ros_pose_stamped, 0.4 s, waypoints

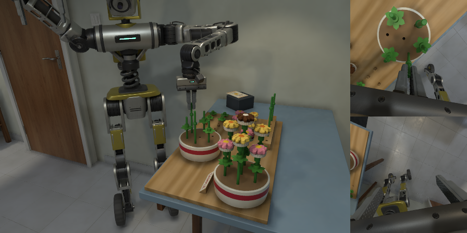R 401 -268 552, 0 0 -100, 0 -100 0, 110. L 442 216 207, 0 0 -100, -10 -99 0, 7. Base. Camera 1354 -16 572, -90 16 -40, 19 98 -4
right_pose: {position: {x: 0.4011, y: -0.2684, z: 0.5515}, orientation: {x: -1.000, y: 0.000, z: 0.000, w: 0.000}}
right_gripper: {position: 0.1100}
left_pose: {position: {x: 0.4423, y: 0.2157, z: 0.2072}, orientation: {x: -0.999, y: 0.051, z: 0.001, w: 0.000}}
left_gripper: {position: 0.0067}
base: {forward: 0.0000, left: 0.0000, turn_left: 0.000}

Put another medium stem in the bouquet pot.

right_pose: {position: {x: 0.4012, y: -0.2684, z: 0.5517}, orientation: {x: -1.000, y: 0.000, z: 0.000, w: 0.000}}
left_pose: {position: {x: 0.4421, y: 0.2157, z: 0.2072}, orientation: {x: -0.999, y: 0.051, z: 0.000, w: 0.000}}
left_gripper: {position: 0.0217}
